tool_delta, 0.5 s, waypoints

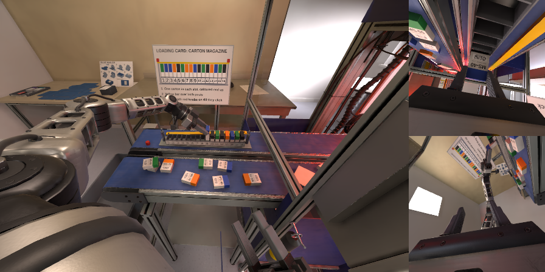R 90 318 111, -41 -26 88, -47 88 4, 57. L 7 385 545, 77 64 -4, 5 0 100, 43. Base. Head 36 38. Camera 1372, 0 61 79, 100 0 0

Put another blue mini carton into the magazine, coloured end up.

R500500500 L523500519500500500495 B500500500 E500500
